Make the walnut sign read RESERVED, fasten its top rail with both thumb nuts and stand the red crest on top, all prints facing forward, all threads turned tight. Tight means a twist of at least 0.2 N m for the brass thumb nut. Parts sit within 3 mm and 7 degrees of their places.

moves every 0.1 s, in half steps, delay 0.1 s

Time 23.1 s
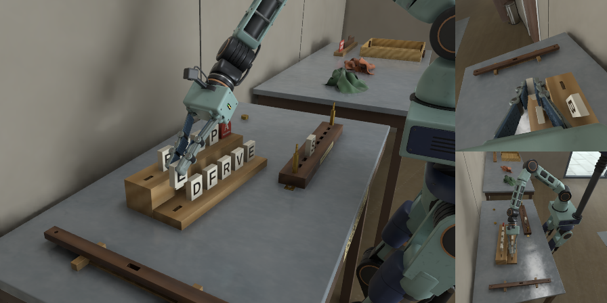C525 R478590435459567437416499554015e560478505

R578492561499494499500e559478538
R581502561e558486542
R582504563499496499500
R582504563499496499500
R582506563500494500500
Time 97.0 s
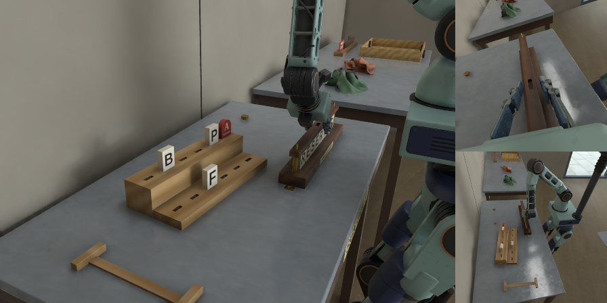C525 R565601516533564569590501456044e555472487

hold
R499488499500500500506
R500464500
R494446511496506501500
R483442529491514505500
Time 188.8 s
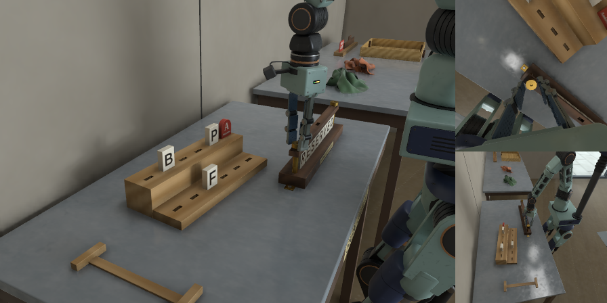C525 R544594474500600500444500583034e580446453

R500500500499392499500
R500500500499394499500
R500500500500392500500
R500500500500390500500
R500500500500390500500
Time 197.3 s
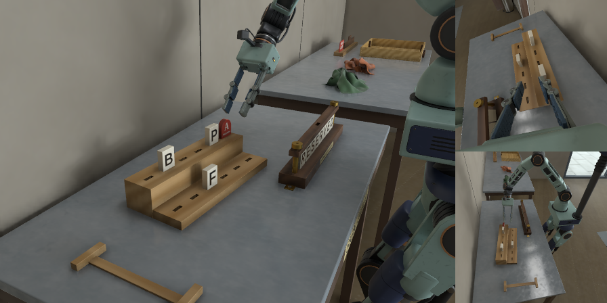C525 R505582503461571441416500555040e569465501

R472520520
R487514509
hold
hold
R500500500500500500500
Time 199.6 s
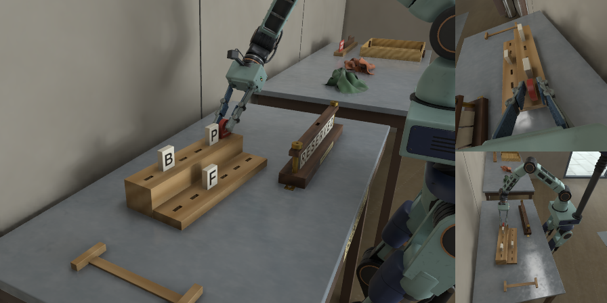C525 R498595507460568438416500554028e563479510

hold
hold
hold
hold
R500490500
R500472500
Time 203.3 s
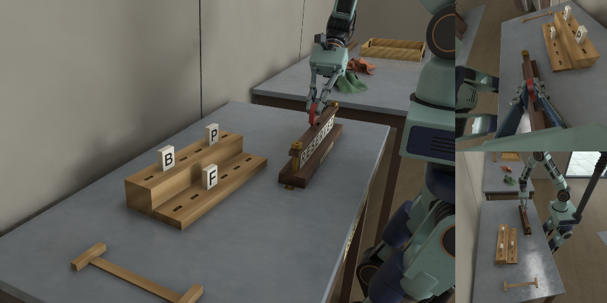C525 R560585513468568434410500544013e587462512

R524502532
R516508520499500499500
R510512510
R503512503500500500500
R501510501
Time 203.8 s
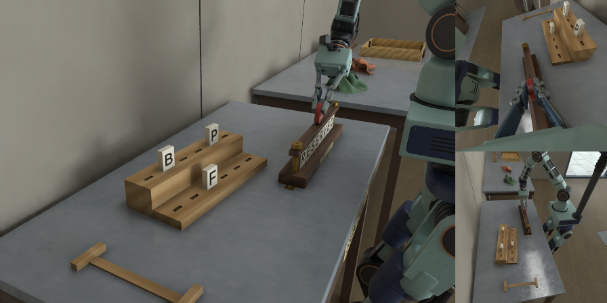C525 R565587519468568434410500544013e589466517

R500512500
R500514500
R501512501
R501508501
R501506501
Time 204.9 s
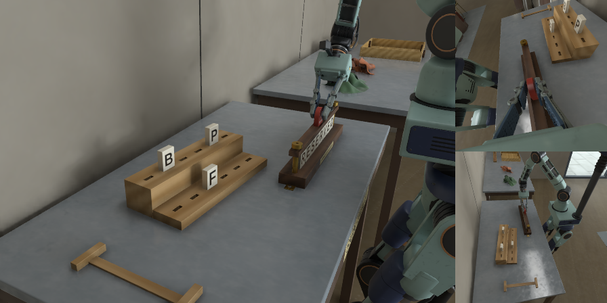C525 R565590519467568434410500544027e588468519

hold
hold
R500486500
R500460500
R501434501500500500540
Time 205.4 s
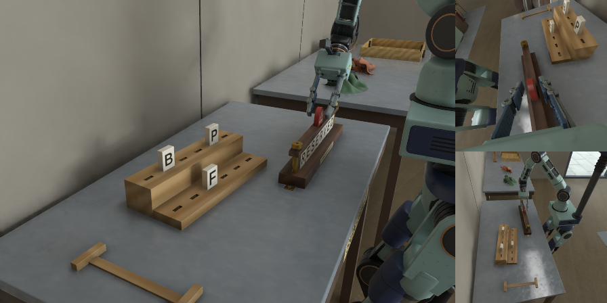C525 R565588519467568434410500544040e589468519

R504418507
R508414514
R512418522
R512428525
R510442523
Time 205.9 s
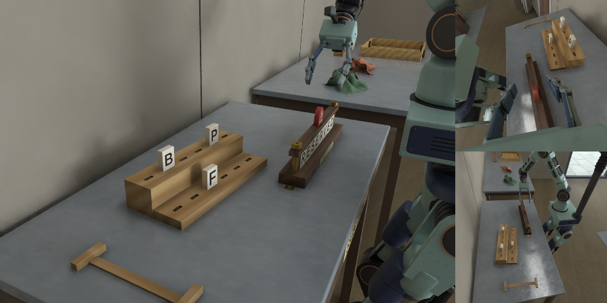C525 R567566523467568434410499544080e594456509

R509452522
R508462517
R505474512
hold
hold
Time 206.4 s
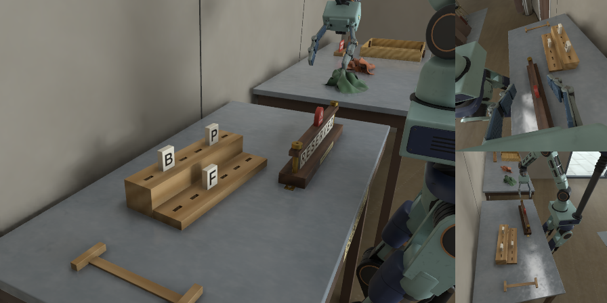C525 R569555528467568434410500544080e597453505

hold
hold
hold
hold
hold
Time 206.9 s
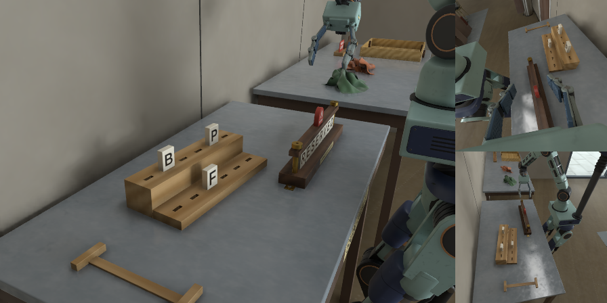C525 R569556527467567434410500544080e597454506

hold
hold
hold
hold
hold
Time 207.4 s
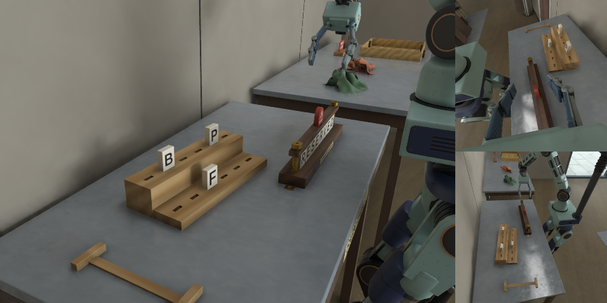C525 R569556527467567434410500544080e597454506

done
